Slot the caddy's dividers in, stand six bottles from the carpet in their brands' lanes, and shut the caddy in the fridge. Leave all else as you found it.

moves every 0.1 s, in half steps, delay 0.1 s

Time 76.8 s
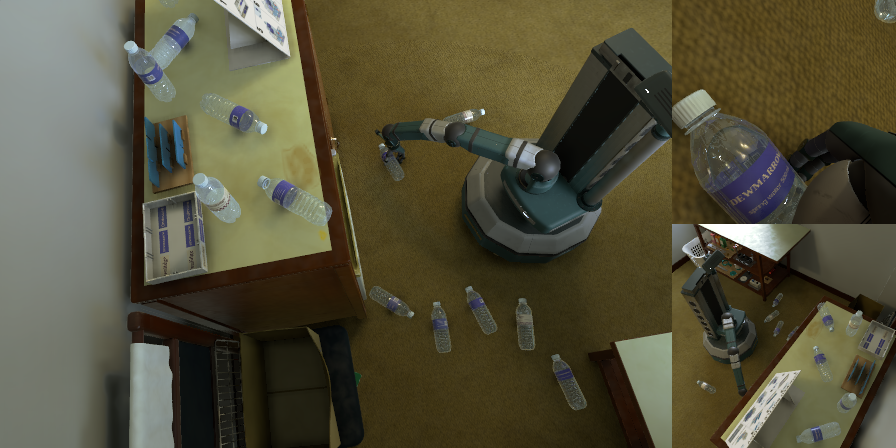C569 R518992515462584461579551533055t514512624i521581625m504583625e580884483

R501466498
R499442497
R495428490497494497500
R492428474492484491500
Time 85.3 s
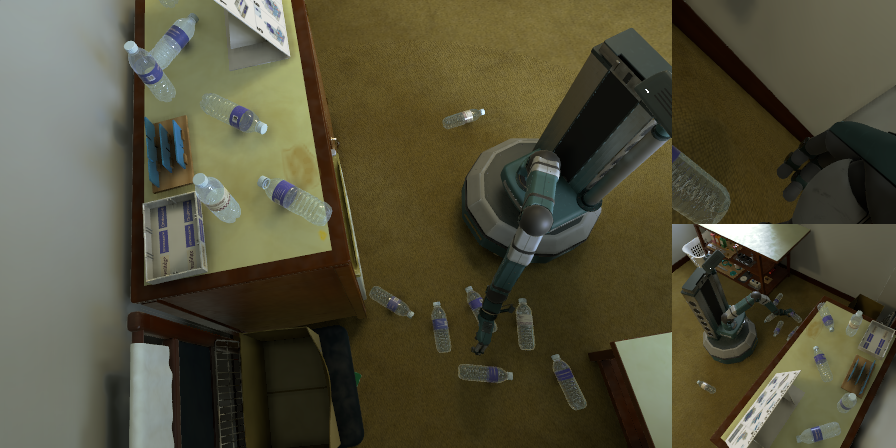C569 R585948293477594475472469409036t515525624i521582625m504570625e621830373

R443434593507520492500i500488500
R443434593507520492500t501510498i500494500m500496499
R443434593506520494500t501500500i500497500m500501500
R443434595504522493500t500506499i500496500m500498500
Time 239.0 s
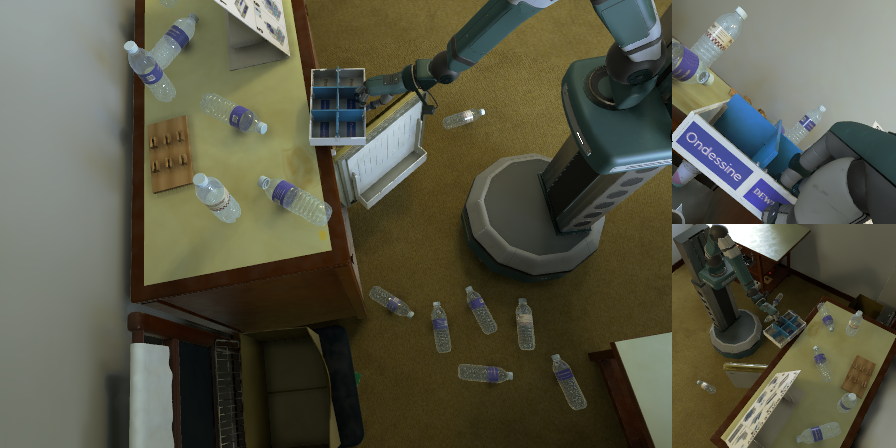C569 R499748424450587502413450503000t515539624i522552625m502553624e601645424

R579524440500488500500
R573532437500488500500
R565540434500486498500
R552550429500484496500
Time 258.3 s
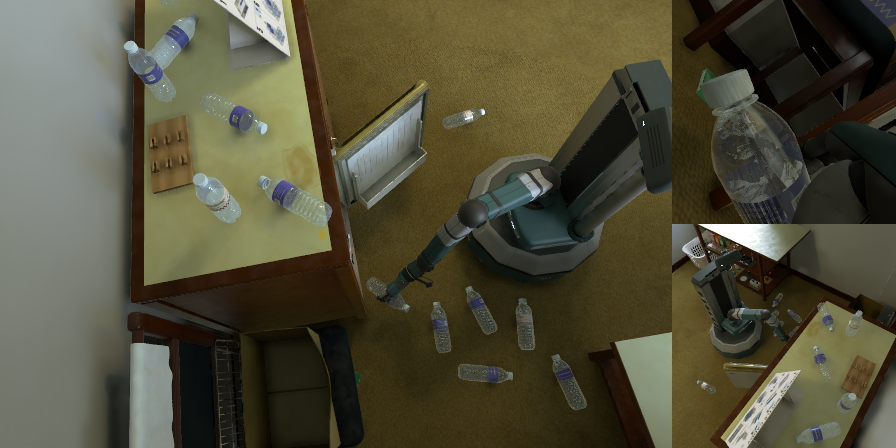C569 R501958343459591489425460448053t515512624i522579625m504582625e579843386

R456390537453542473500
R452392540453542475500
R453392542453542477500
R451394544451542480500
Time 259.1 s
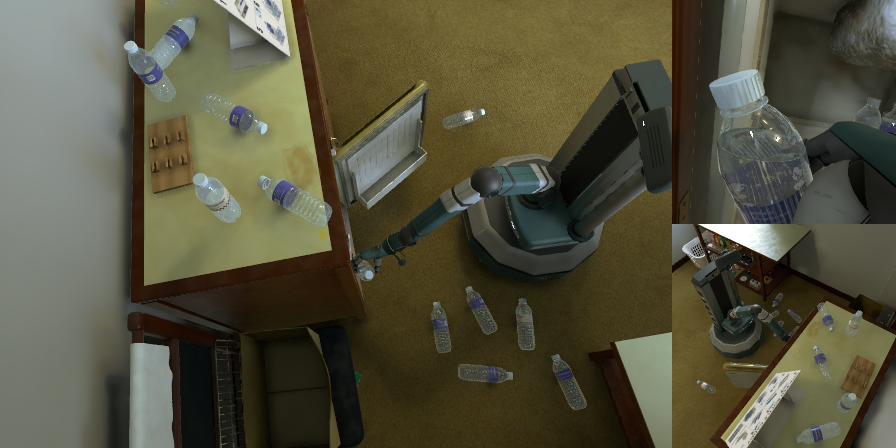C569 R479914358466576444407479530053t514513624i522579625m504582625e585823402

R416468538447536496500
R409490529450532500500
R411508517458524501500t505534492i498480496
R420516506470516504500
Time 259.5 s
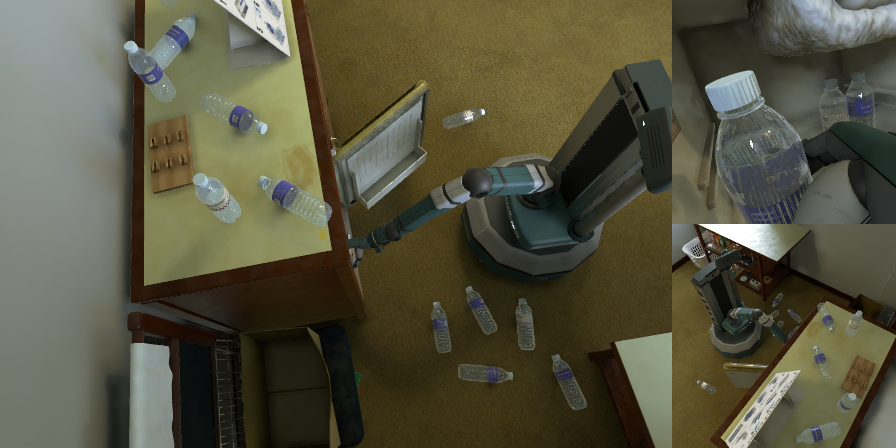C569 R459910363453553430416498555053t513513624i521579625m504583626e578833403

R433514496484508504500
R442508491
R450502488498500502500
R456502487
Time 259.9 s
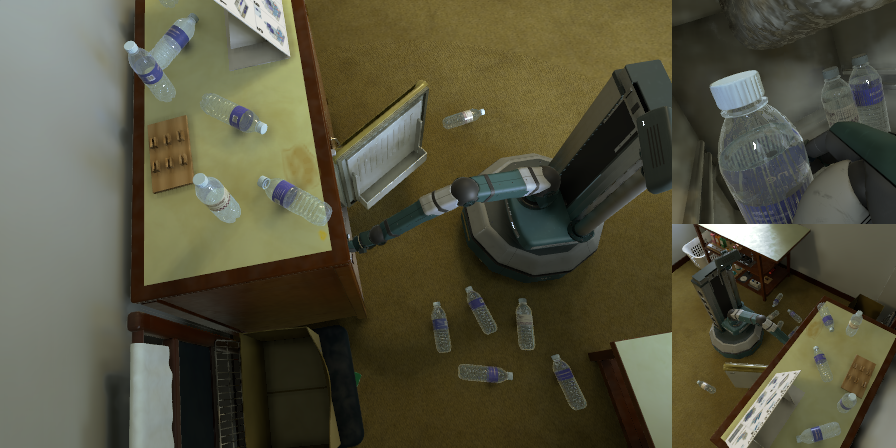C569 R446912361449547428418501558053t514513624i520580625m504582625e571847402

R466502488
R477500493
R487500495
R494498499
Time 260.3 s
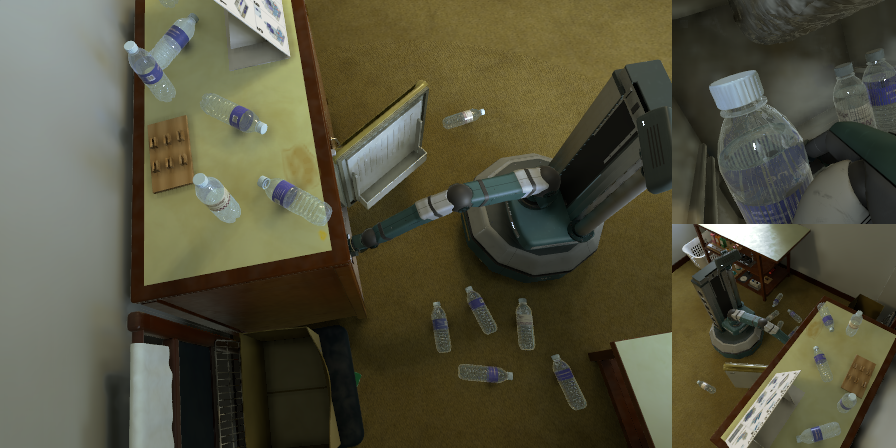C569 R440913359449547428418501558053t514513624i520580625m504582625e569855401

hold
hold
Rt506534492
R500496500502500498500
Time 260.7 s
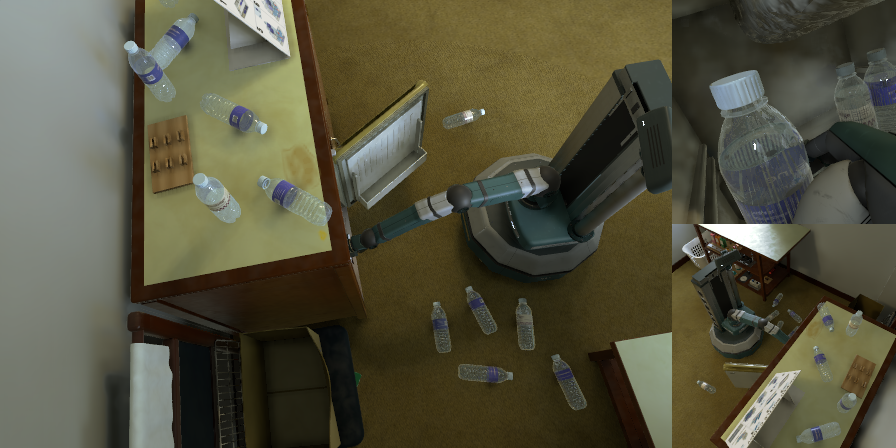C569 R440913358449547428418501558053t514513624i520580625m504582625e569855401

R500498500505498495500
R500500498509496493500
R500506496511496491500
R500512498509496491500
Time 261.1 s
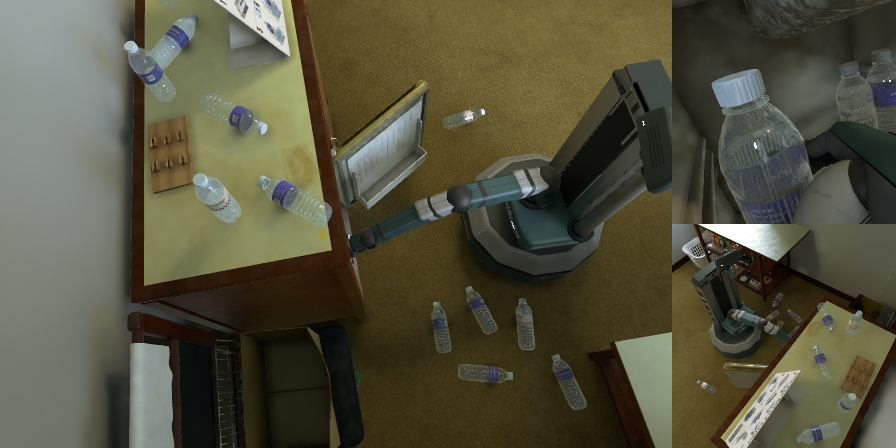C569 R440914358453553429417502556053t515513624i520580625m504582625e569857401

R502522500507498493500
R500526500
R500528500
R502530500
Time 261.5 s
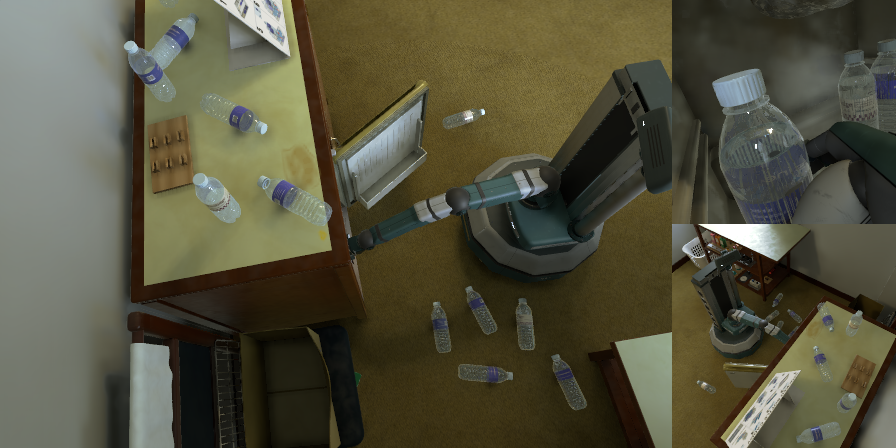C569 R440921358456557431417503555053t515513624i520580625m504582626e568861401

R502526500
R503520496500500500500
R507512491500498500500
R509506487
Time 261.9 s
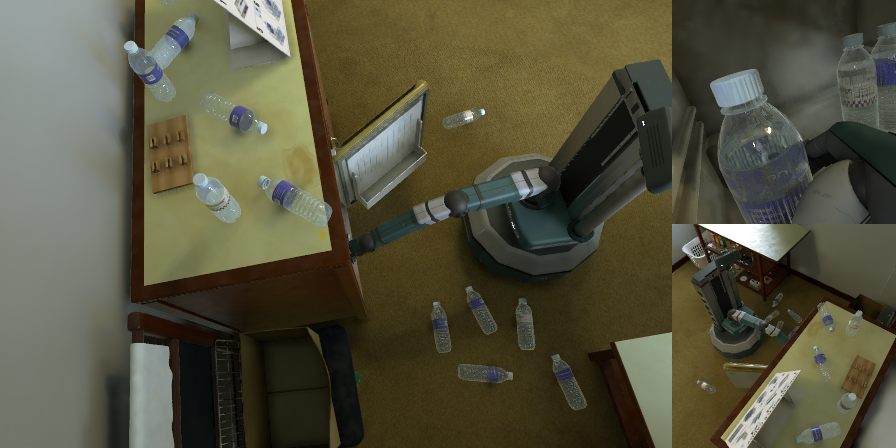C569 R441926357456557430416503554053t515513624i520580625m504582625e568864400

R510504485500498500500t503534492
R510504485500498500500
R509506487500498500500
R507506491
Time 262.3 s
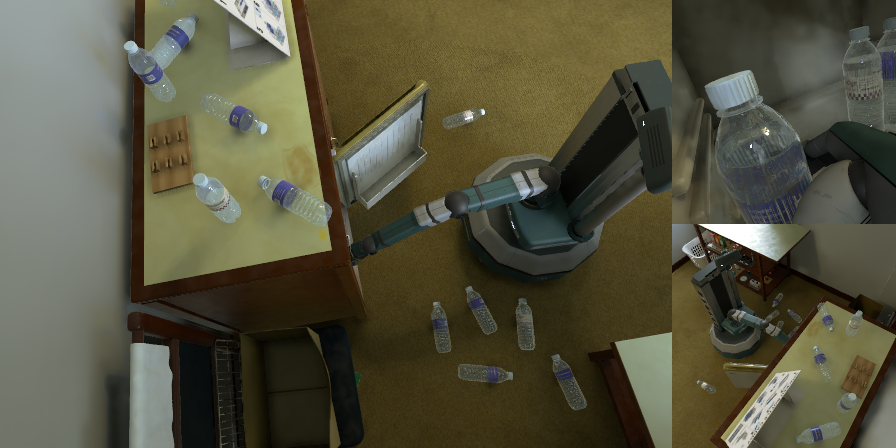C569 R443928354457557430415502553053t514513624i520580625m504582625e568864399

R503506496
R502508498
hold
hold
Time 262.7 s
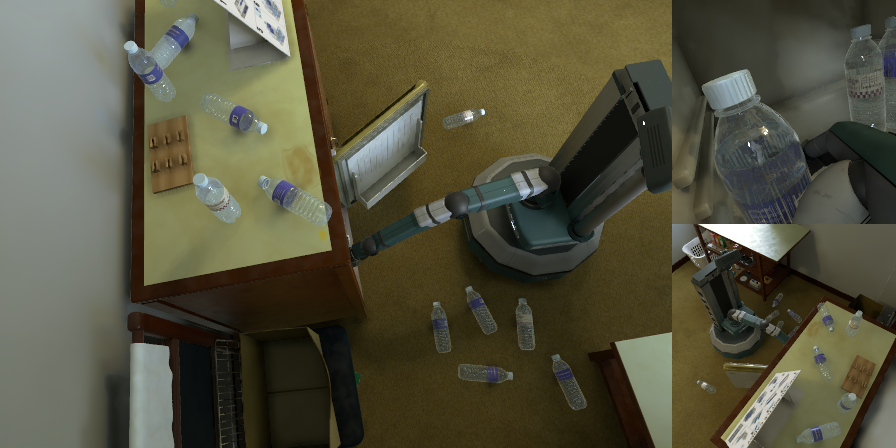C569 R443928353457557430415502553053t514513624i520580625m504582625e568864399

R502508498t502517498i500489499m500494499
Rt499500500i500499500m500499500
Rt500498500i500502500m500502500
Rt500496500i499504500m500504500
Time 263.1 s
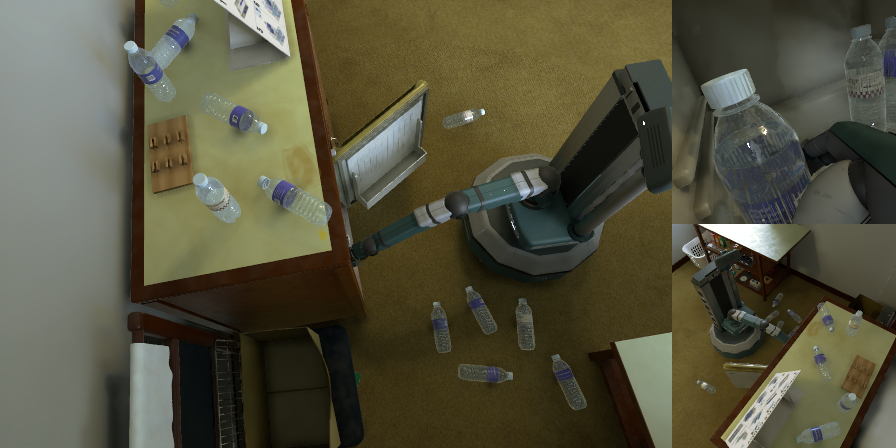C569 R443928353457557430415502553057t514511624i521582625m504584626e568864399

Rt501489500i500510500m500510500
Ri500510500m500511500
Rt501494500i501506500m500507500
Rm500499500
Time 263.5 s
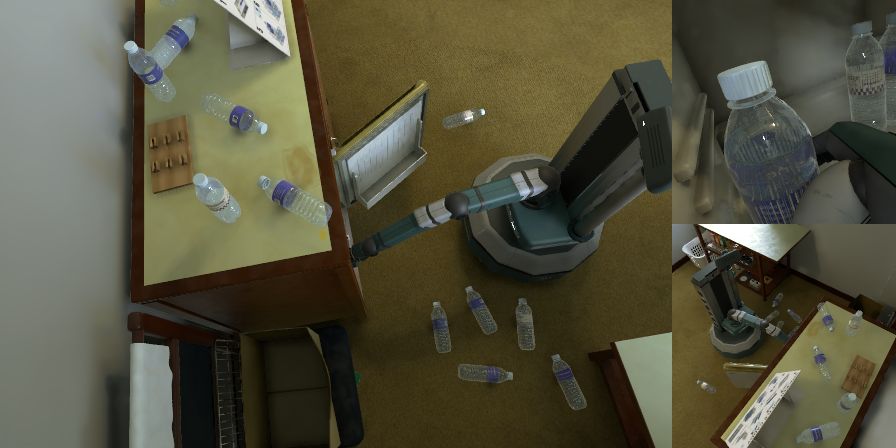C569 R443929353458557429415502553077t515501624i521591625m504595626e568864399

Rm500496500
Rt500501500i500499500
hold
hold
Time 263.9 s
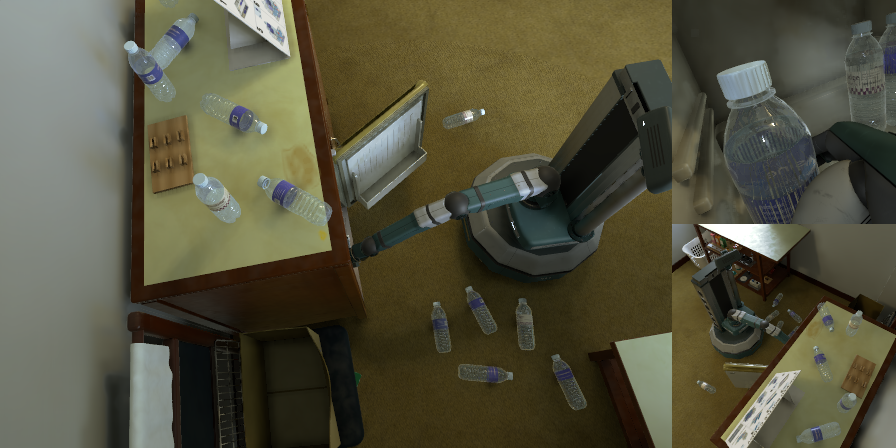C569 R443929353458557430415503553074t515502624i521591625m504591626e568864399

hold
R505498505
R510498515500502500500
R520494532500504500500
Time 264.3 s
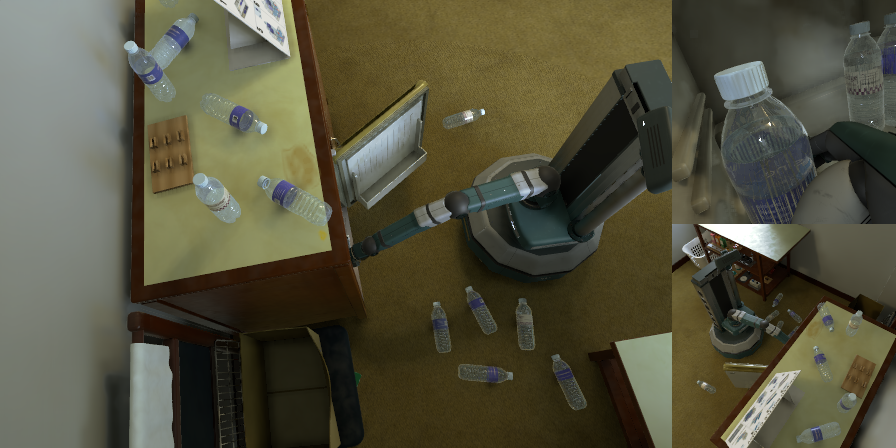C569 R444929355457557430415502553074t515502624i521591625m504591626e568862399

R530492545500504500500
R544488547504504500500
R559490541508500499500
R575492517512494501500
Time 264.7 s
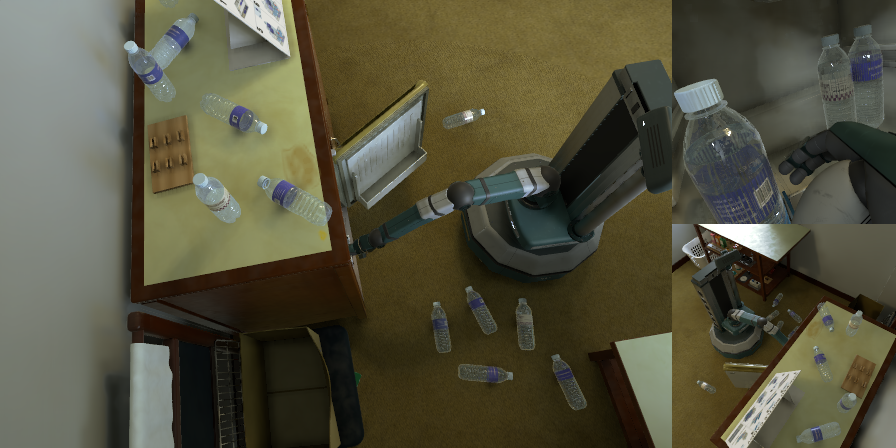C569 R454927364456558432417501555073t515502624i521591625m504591626e571847403

R587500488518486502500
R596508460520480502500
R600512440523474503500
R598516428523472505500
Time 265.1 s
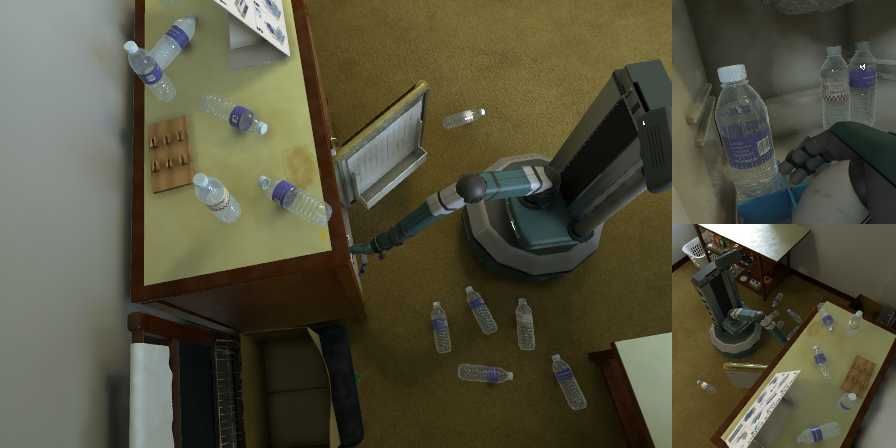C569 R474928359463567436410491543073t515502624i521591625m504591626e578834400

R598518424523470505500
R597522422523470505500
R597524420523468507500
R595526420521468508500
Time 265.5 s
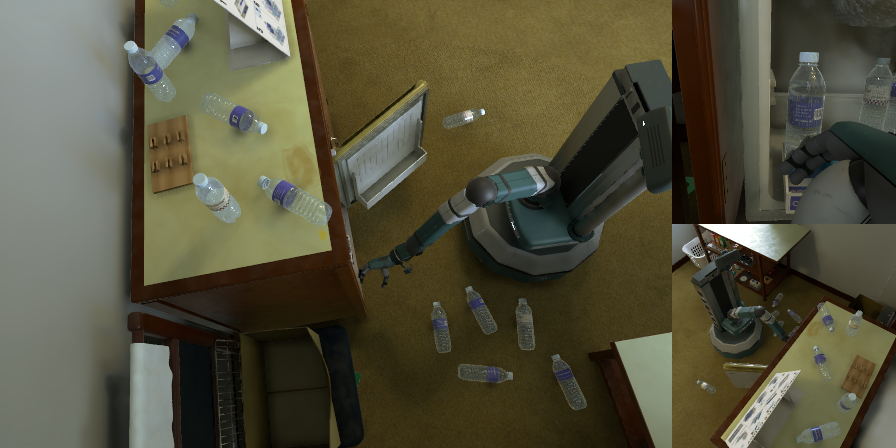C569 R495933344473576441404481520073t515502624i521591625m504591626e584829393

R595528420521468508500
R595530420519466510500
R595530422520466512500
R598530424520466512500
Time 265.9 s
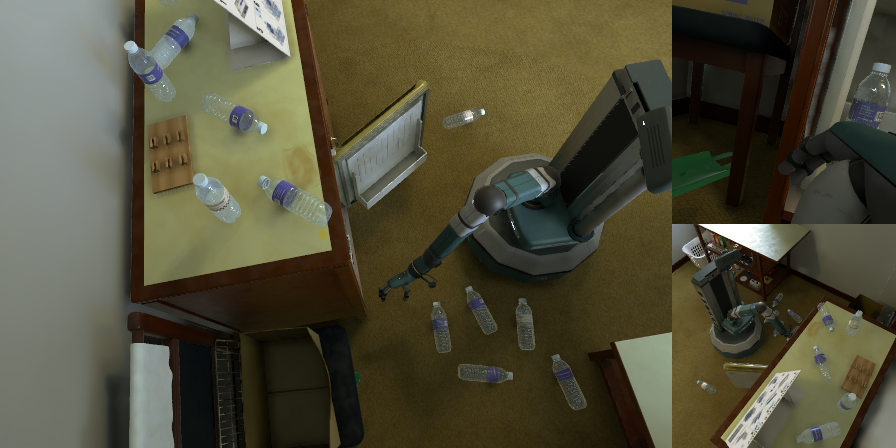C569 R515939328480583448404472492073t515502624i521591625m504591626e589829384

R598530424518466514500
R596532426518466514500
R598534426518466514500
R598534426516464516500
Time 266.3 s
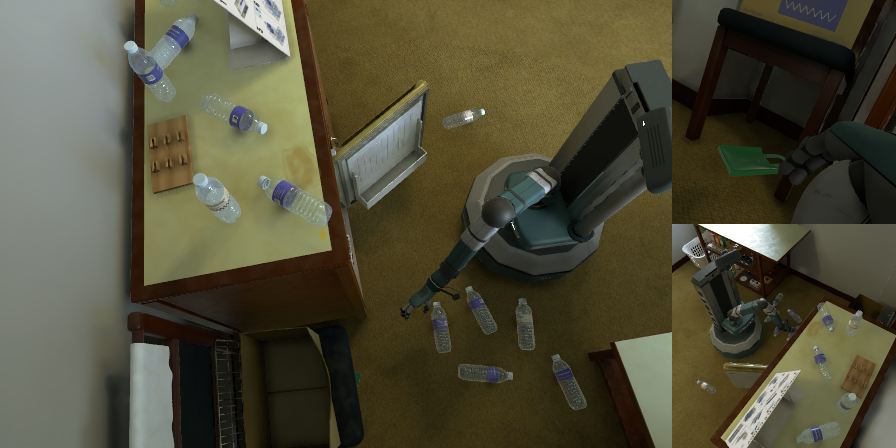C569 R536946313483588455413465464073t515502624i521591625m504591626e595831374

R598532426516464516500
R600534428514464516500
R600532428512464519500
R600534430512464519500
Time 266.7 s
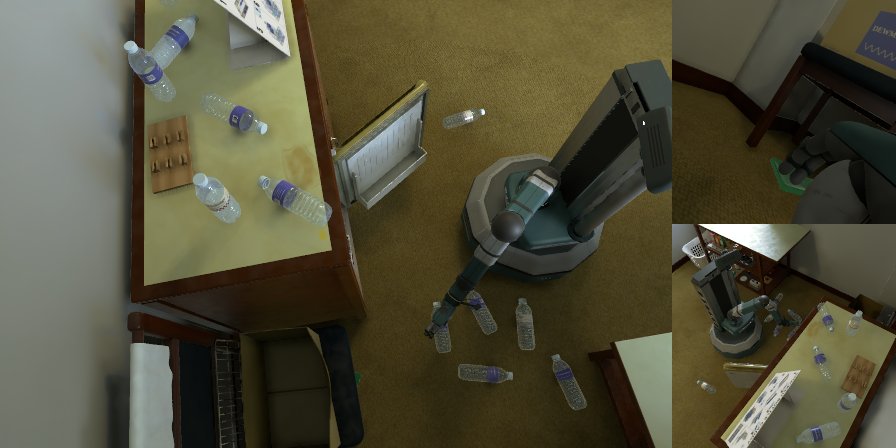C569 R557954299482590461432460439073t515502624i521591625m504591626e602836363

R598532430512464519500
R600534430513464521500
R600534430511464521500
R601534432509464521500
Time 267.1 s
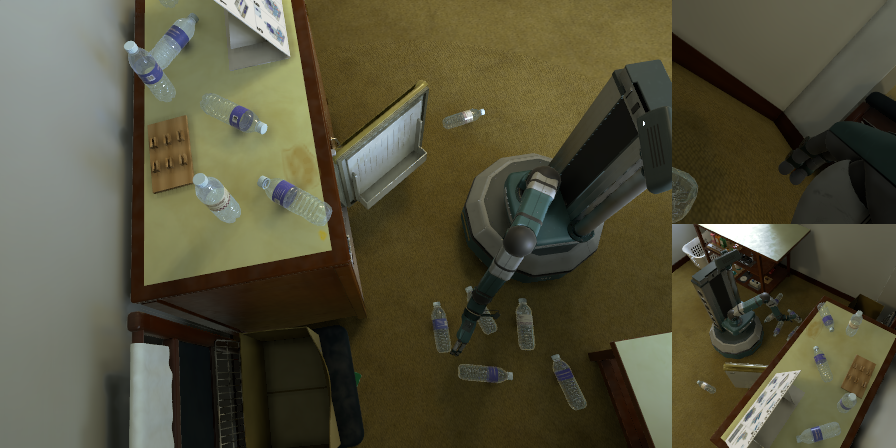C569 R577961284478591464458458420073t515502624i521591625m504591626e612842353

R601534434509466521500
R593532438506468519500
R582528446504472518500
R561520458504480514500
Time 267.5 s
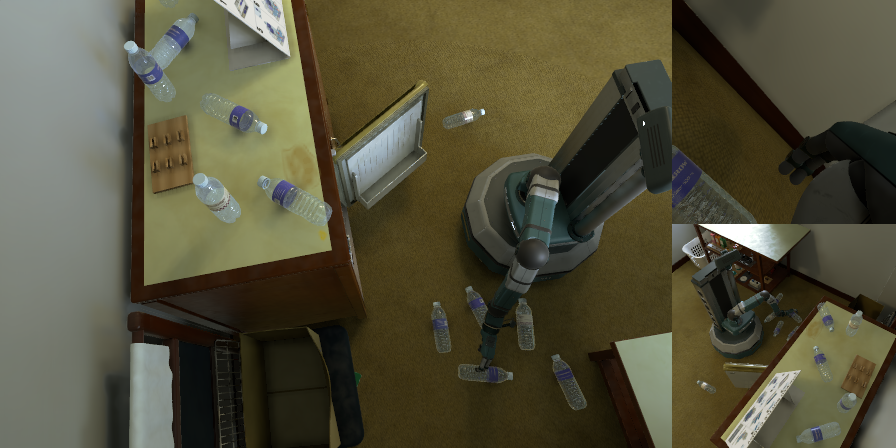C569 R597968271473589463485458410073t515502624i521591625m504591626e622850346

R541512473501486508500
R523504487500494504500
hold
hold
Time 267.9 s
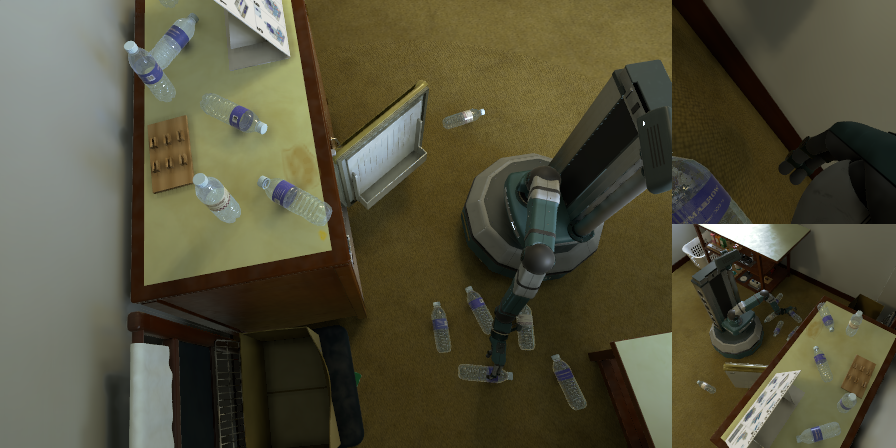C569 R602970268472588462493459409073t515502624i521591625m504591626e625852344

hold
R500508498t500499500i500501500m500501500
R497516494
R497530492500502498500
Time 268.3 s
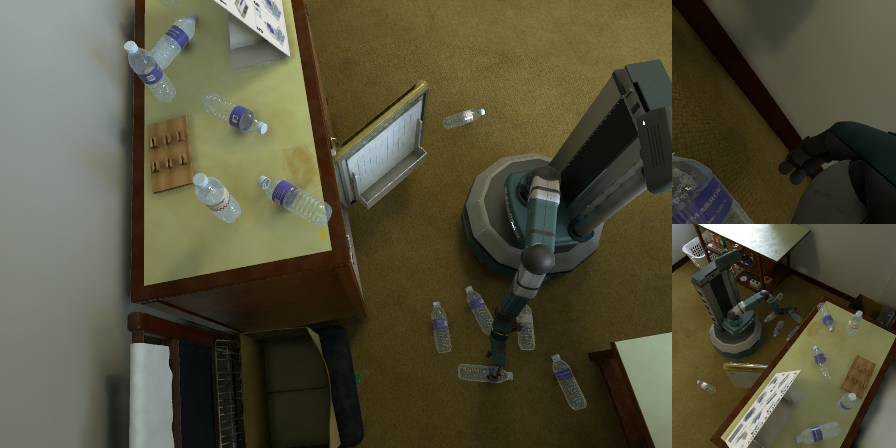C569 R602972267472588462493459409074t515502624i521591625m504592626e625854343

R495540491
R494550487498502498500
R492554485498502498500
R492552485
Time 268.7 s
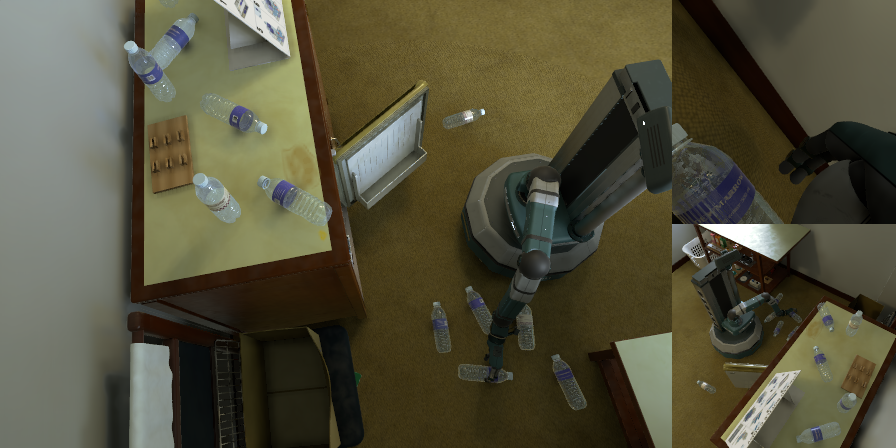C569 R600982264473588462491458410075t515502624i521591625m504592626e624865342

R492546487
R492538487500502498500
R493530489
R493518493
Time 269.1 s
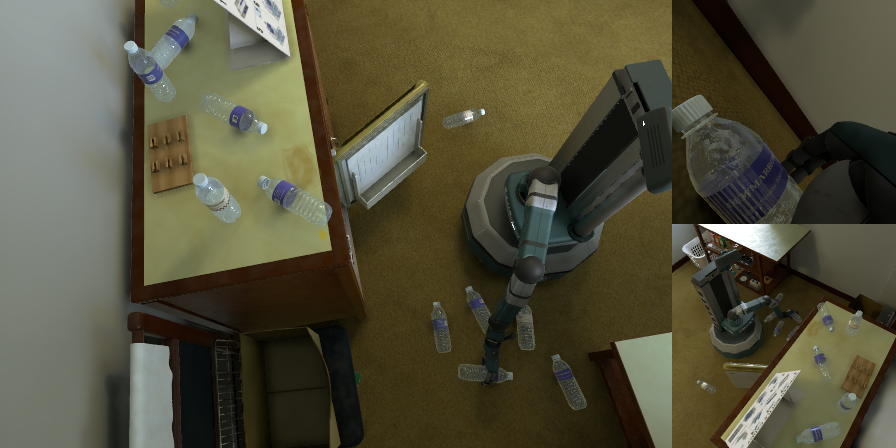C569 R599991261473589462489458410075t515502624i521591625m504592626e623874341

R495510495
R498508498
R500508500t500502500
Rt499502500
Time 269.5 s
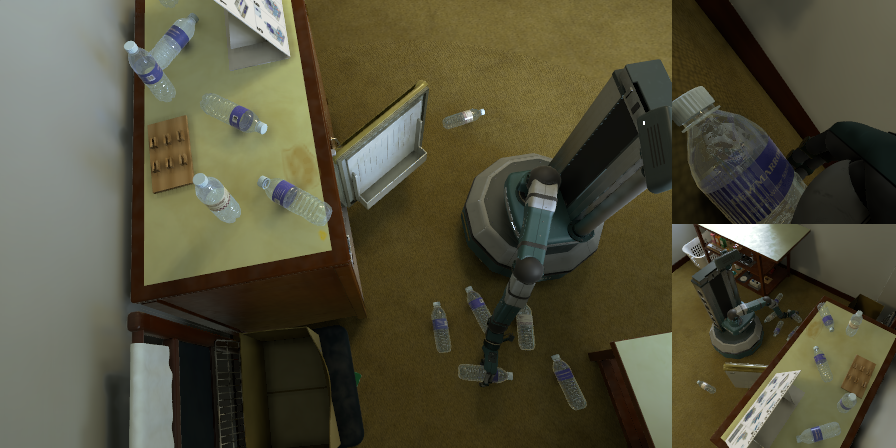C569 R598992261474589463489459409076t516501624i521591625m504592626e623875341

Rt499502500
Rt499507500i500495500m500495500
hold
hold
Rt499507501i500495500m500495500
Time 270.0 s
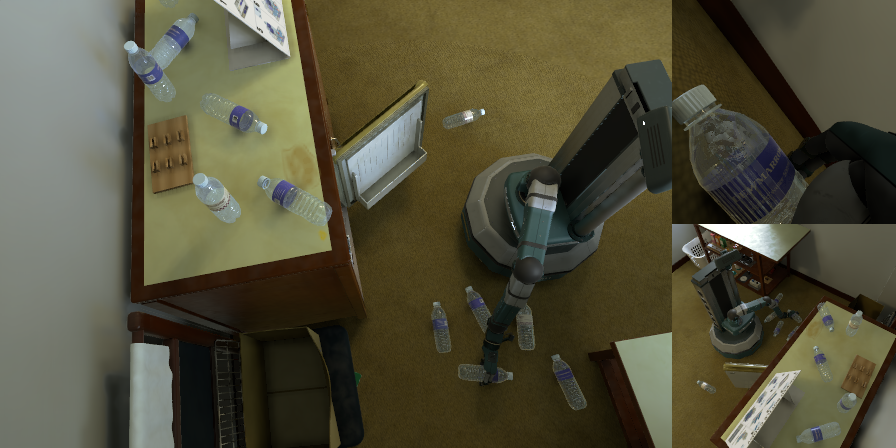C569 R598992261474589463489459409068t515504624i521587625m504588626e623875341

Rt500507501i500495500m500495500
Ri500495500m500495500
Ri500501500m500500499
Rt501499500i500499500m500499500
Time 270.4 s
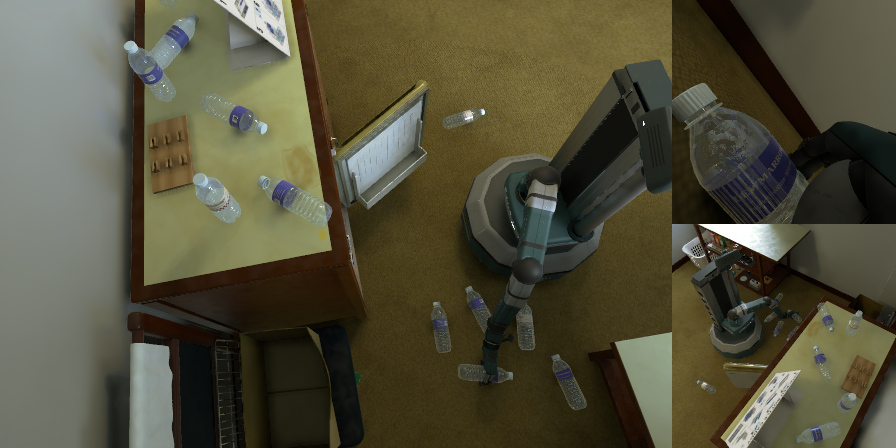C569 R598992261473589462489458410060t514509625i521584625m504584626e623876341

Rt501511499i500492499m500495499
Rt502524497i500483498m500490499
Rt503533494i499478497m500487498
hold
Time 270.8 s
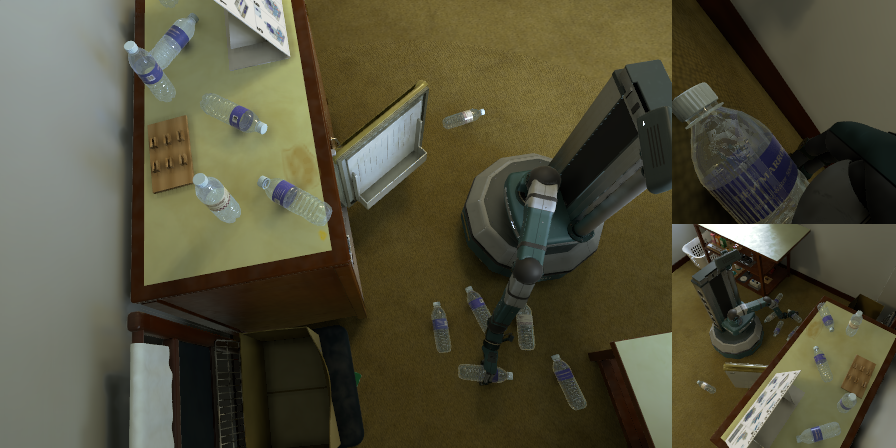C569 R598993261473589462489458410055t515512624i521581625m504583625e623876341

Rt503533493i499477496m500485497
hold
hold
R500490500m501487497
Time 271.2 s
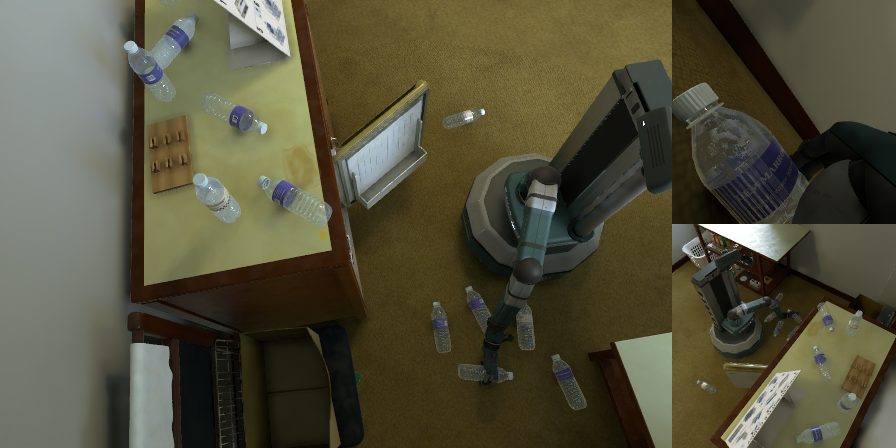C569 R598993261473589462489458410053t515512625i521580625m504581625e623876341

R500476500
R496448500498500500500
R493426505498502498500
R480410517495508495500t501534492
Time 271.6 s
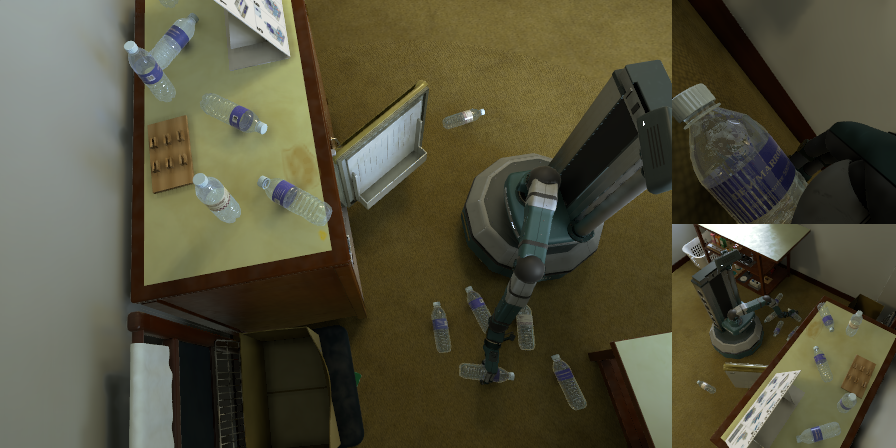C569 R598983261473588462488458410053t516512625i521579625m504581625e623867341

R461406531495514489500
R439416548492522485500
R425428559488528481500
R414438569487532479500
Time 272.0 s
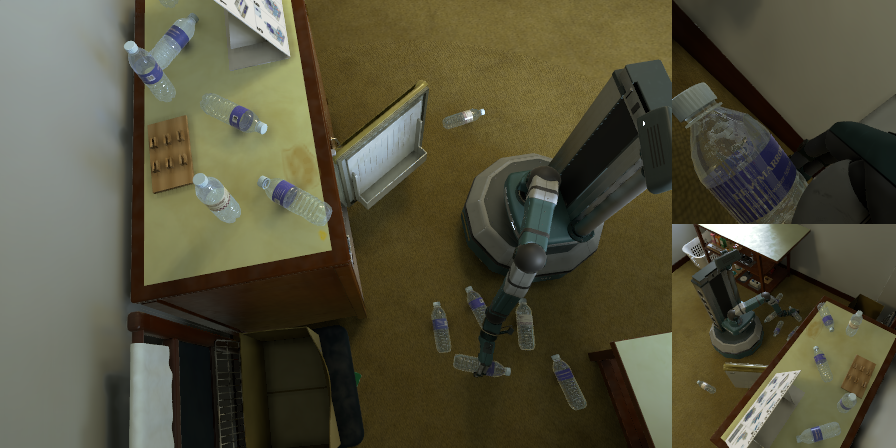C569 R586966271477589460470454416053t516512625i521579625m504581625e617850347

R408442573488532481500
R408446575486532482500
R406446576484532484500
R406446576484532484500
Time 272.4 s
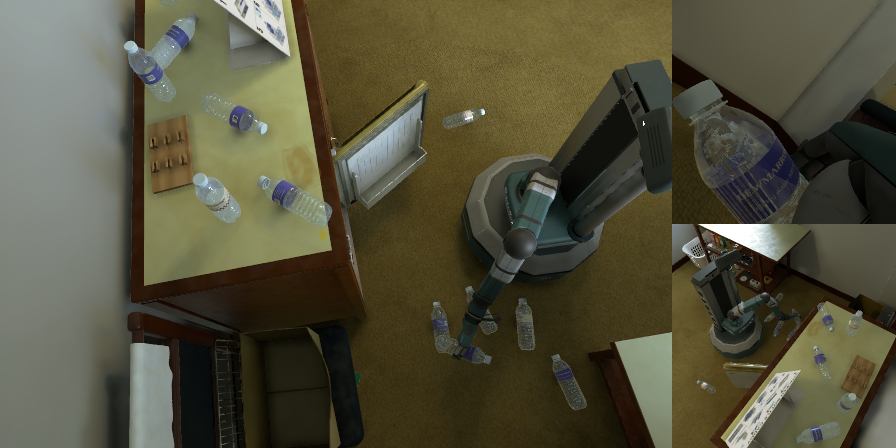C569 R568955286479587455445452432053t515512625i521579625m504581625e607840357

R406448576486532484500
R407448578484532486500
R407448578482532488500
R407448580482532488500t500534492m500488498
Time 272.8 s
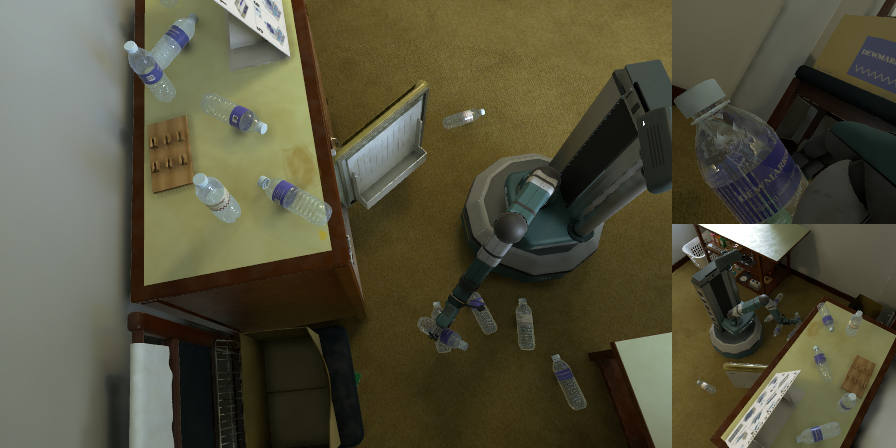C569 R548944302478584450426452453053t515512625i521579625m504581625e600832368

R407448580482532488500
R409448579482532488500
R409448577480530488500
R409448579481530490500
